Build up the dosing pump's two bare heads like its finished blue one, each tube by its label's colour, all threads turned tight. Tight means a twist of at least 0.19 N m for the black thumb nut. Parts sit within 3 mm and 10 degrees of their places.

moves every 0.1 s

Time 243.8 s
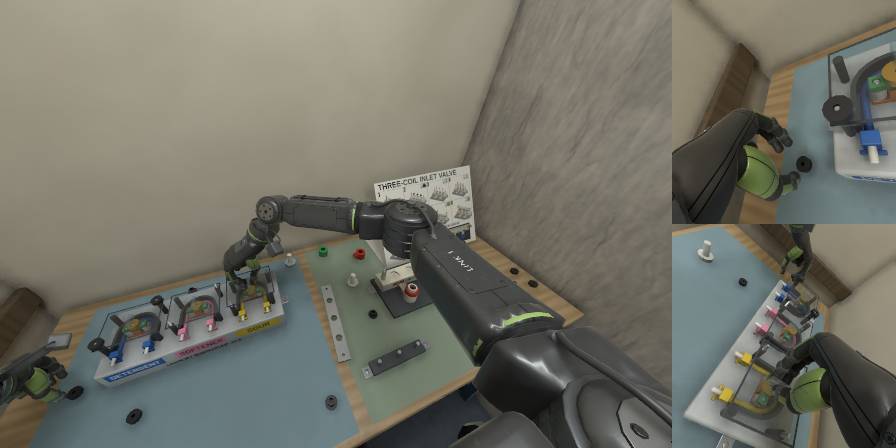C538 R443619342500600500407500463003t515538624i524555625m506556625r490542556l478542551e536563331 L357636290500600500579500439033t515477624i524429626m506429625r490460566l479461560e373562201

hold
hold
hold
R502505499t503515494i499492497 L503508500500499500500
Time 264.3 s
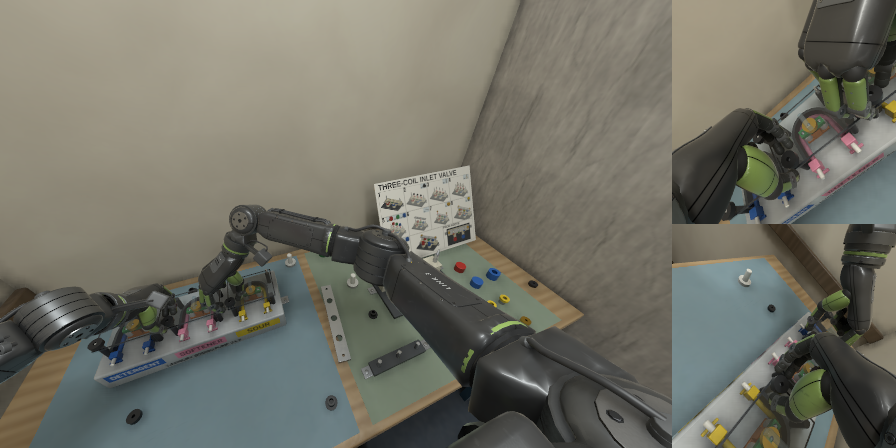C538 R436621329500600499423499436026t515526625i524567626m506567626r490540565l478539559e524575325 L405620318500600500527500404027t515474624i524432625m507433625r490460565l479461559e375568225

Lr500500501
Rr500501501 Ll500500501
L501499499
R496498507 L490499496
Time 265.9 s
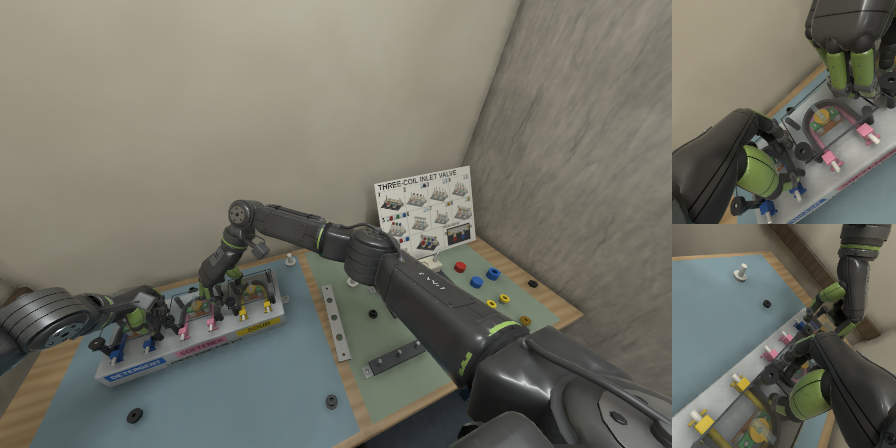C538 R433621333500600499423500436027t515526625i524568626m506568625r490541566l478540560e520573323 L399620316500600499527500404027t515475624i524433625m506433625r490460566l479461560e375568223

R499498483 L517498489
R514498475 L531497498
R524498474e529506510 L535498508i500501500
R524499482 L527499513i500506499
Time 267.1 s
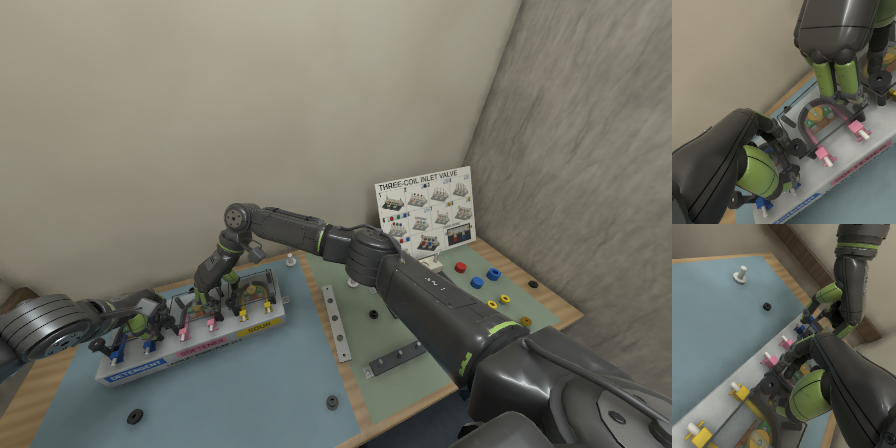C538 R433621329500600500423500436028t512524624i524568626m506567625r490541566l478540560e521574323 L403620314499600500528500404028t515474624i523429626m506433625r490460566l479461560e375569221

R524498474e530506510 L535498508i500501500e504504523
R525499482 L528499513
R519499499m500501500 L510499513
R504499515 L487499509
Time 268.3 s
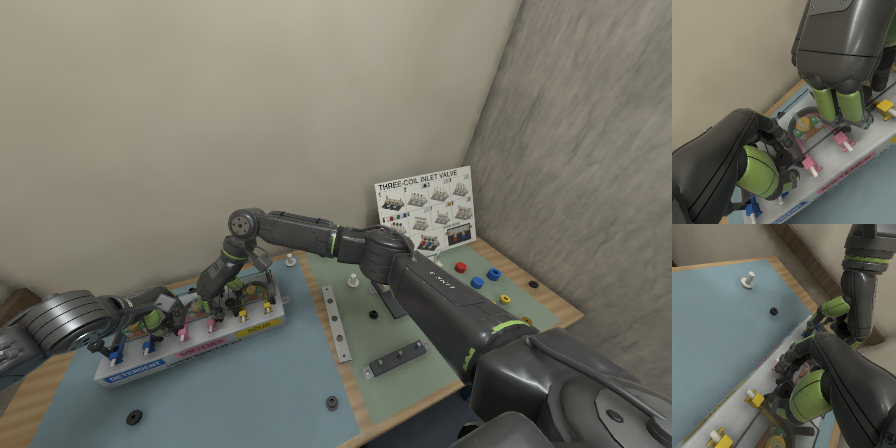C538 R438621324500600500423500436028t514525624i524568626m506567625r490541566l478540560e527576325 L410620317500600500527500404029t515474624i524432625m506429626r490460566l479461560e376570225

R519499498e515502504 L510499514
R504499515e496498499 L487499509
R489499526e477494494 L472500501
R479499524e465491490 L469500491
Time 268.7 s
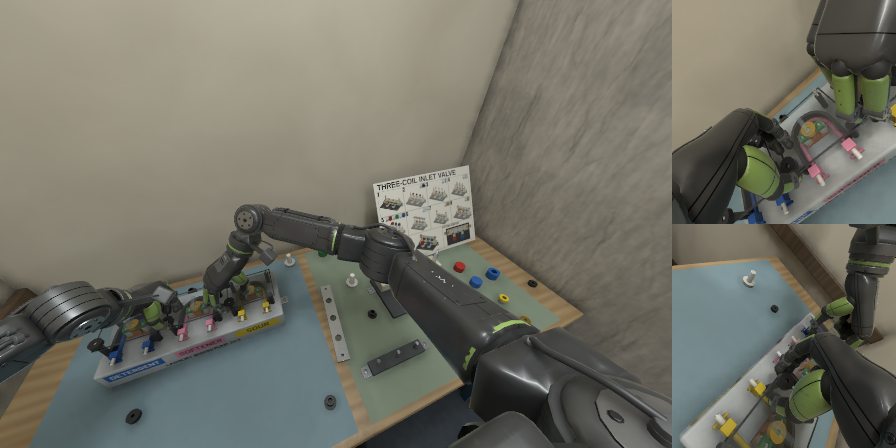C538 R437621331499600499423499436030t515526624i524569626m507573627r490541566l478540560e526575326 L403620320500600499527499404030t518477625i524433625m506433625r490460566l479461560e375570228

R477500518e464490488 L475499484
R486500501 L496499485
R499499483 L517499489
R514498475 L531497499
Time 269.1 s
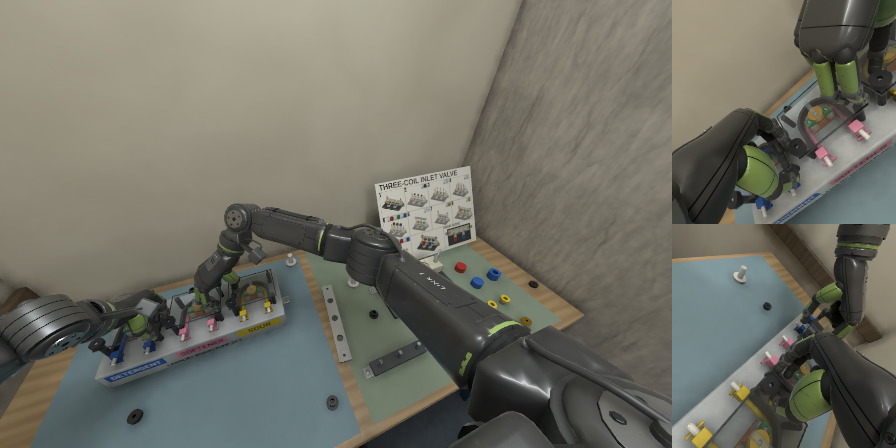C538 R434621329500600500423500436029t512524624i524568626m507567625r490541566l478540560e521574323 L403621314499600500528500404029t515474624i524429626m506433625r490460566l479461560e375569221

R524498474 L535498508i500501500e505504524
R524499483 L528499513
R519498498 L511499513
R504498515 L487499509
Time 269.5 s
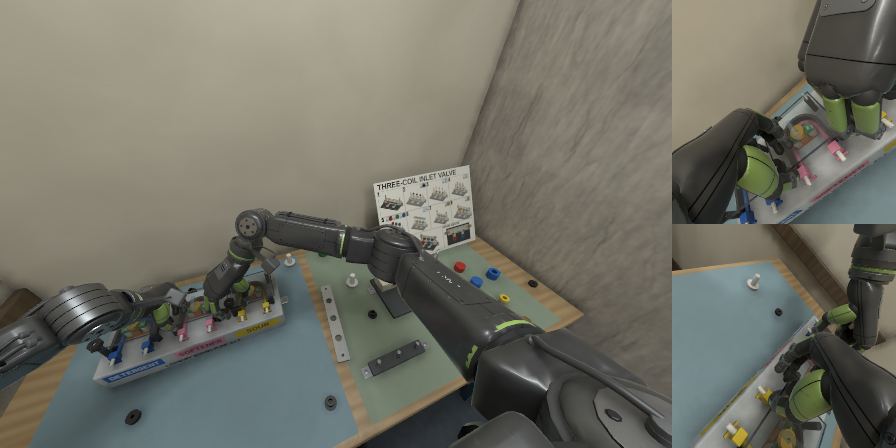C538 R441621325499600500423500436027t515526624i524568626m507567625r490541566l478540560e530576327 L409620320499600499527500404027t515474624i524433625m506432625r490460566l479461560e375570229

R489500526 L471499501
R479500524 L469499491
R478500518 L476500485
R486499501m499496499 L496500486
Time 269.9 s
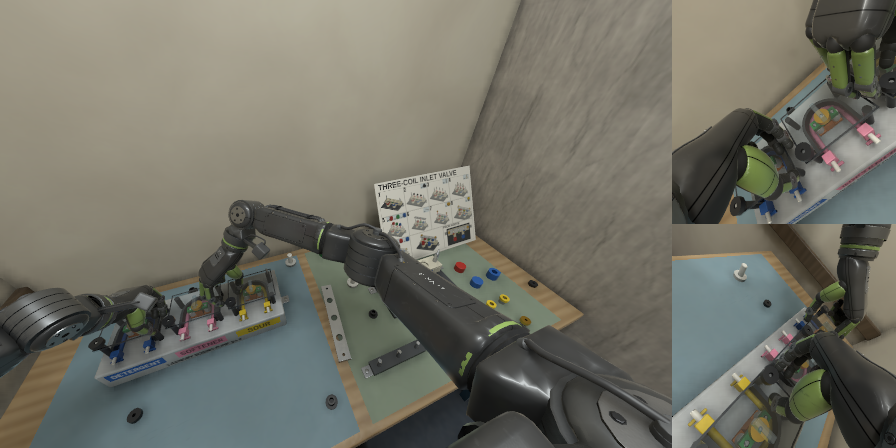C538 R433621334500600499423500436027t515526624i524568626m506568625r490541566l478540560e520574323 L399621316500600499527500404027t515475624i524433625m506433625r490460566l479461560e375569223

R498498483m500499500e503500501 L517498489
R514498475e521505508 L531497498
R524498474m500501500e530507510 L535498508
R524499482e525507507 L528499513i500506499
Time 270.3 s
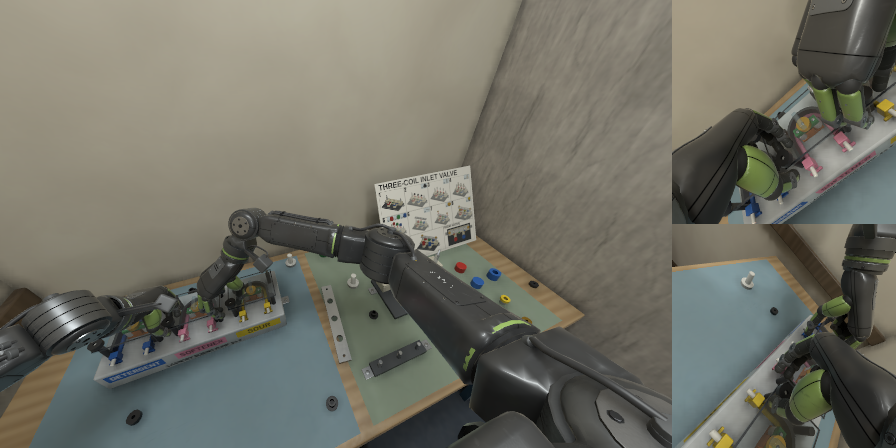C538 R438621324500600500423500436028t514525624i524568626m506567625r490541566l478540560e527575325 L410620317500600500527500404029t515474624i524432626m506429626r490460566l479461560e376570225

R519499498e514502504 L511499513
R504499515 L487499508
R489499526 L471500501
R479499524 L469500492
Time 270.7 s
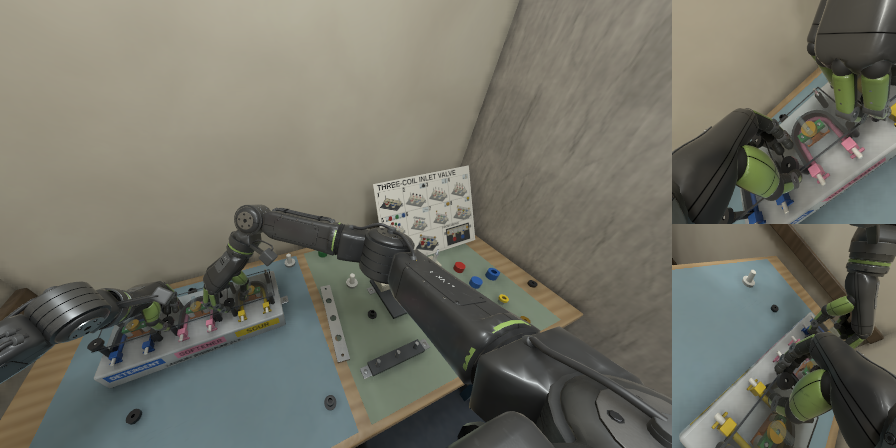C538 R437621331500600499423499436030t515526624i524569626m507573627r490541566l478540560e526575326 L403621320500600499527499404030t518477625i524433625m506433625r490460566l479461560e375570228

R478500518m499493499 L476500485
R486500501m500496499 L496499485
R499499483m500499500 L517498489
R514498474 L531497499
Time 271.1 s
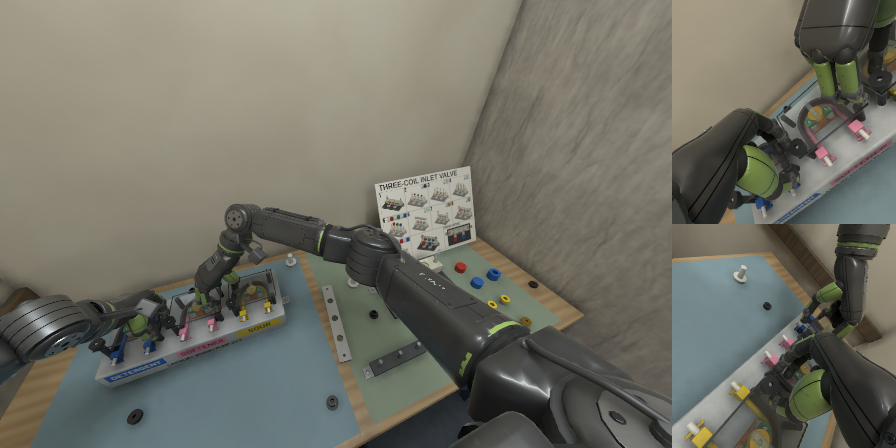C538 R434621329500600500423500436028t512524624i524568626m506567625r490541566l478540560e521574323 L403621314499600500528500404028t515474624i523430626m506433625r490460566l479461560e375569221

R524498473 L536498508e505505524
R523499479 L531499510
R516499492e513501504 L516499508
R501498507e494495500 L494499503
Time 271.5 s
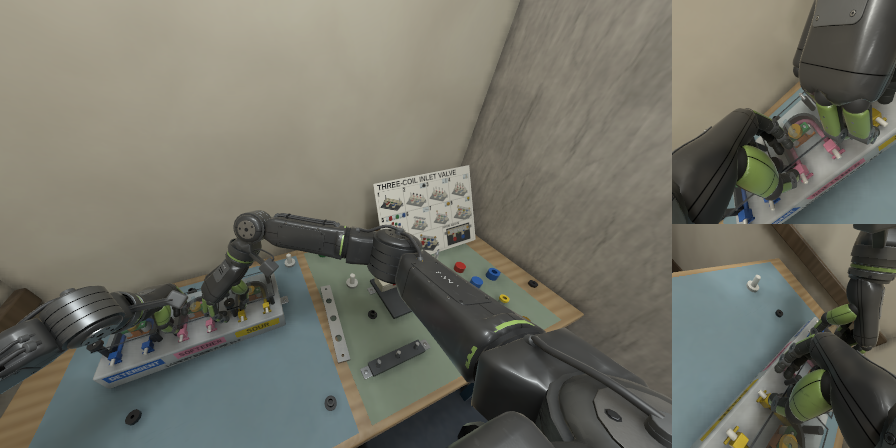C538 R440621323500600500423500436026t515526624i524568626m506567625r490541566l478540560e530577327 L411620319499600500527500404027t515474624i524433625m506432625r490460566l479461560e375571229

R486499518 L479500498
R486500516 L481500496
R494500506 L492500498
hold
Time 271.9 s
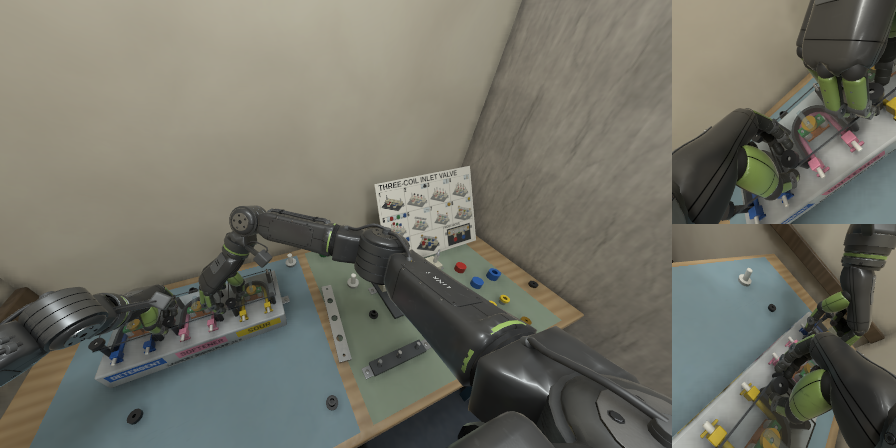C538 R436622329500600499423500436026t515526624i524568626m506567625r490541566l478540560e525575325 L405621318500600500527500404027t515474624i524433625m506433625r490460566l479461560e376570226

R504498500
L503498499
hold
R497499503 L495499497
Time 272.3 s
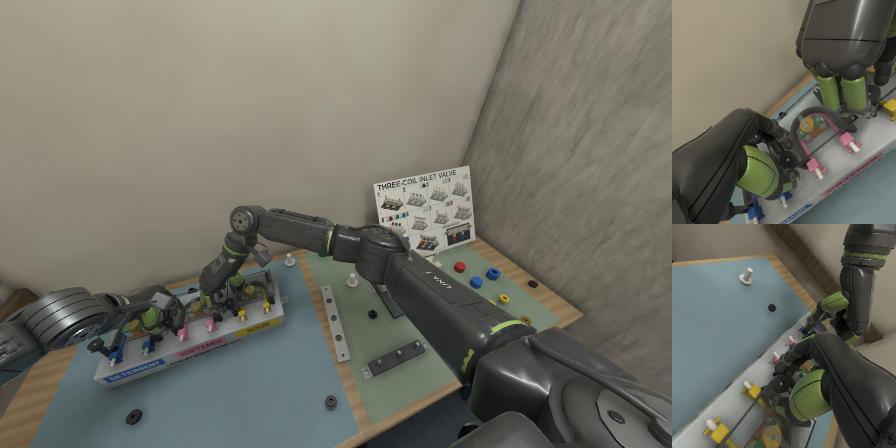C538 R436621329500600500423500436026t515526624i524568626m506567626r490541566l478540560e524575325 L405621318500600500527500404027t515474624i524433625m506433625r490460566l479461560e375570225

R490499512 L482499494501500499500
R487498512e474488493 L480499491
R493498496e492491498 L498499490
R505498480e512499506 L521498494
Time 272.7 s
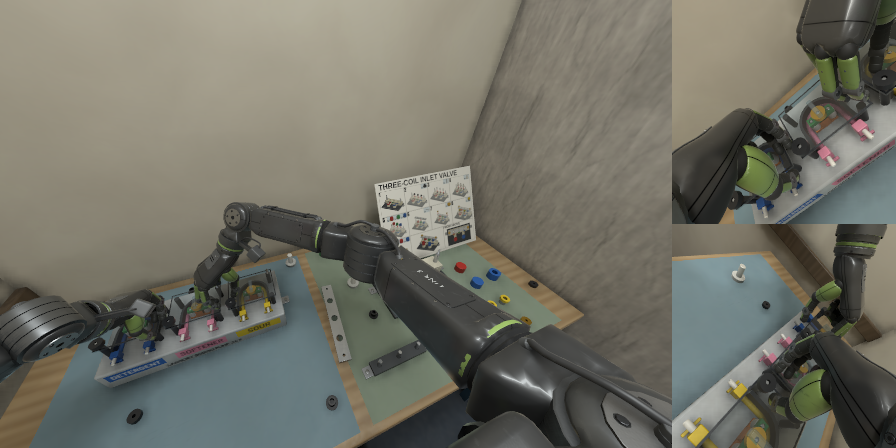C538 R432621330500600500423500436027t515526624i524568626m506567626r490541566l478540560e519571323 L402621314501600500527500404027t515474624i524432625m506433625r490460566l479461560e375569220

R519499474e527505510 L533498504
R526499478e528505510 L535498512
R524499490t507506500 L520498515
R514499507 L500499512
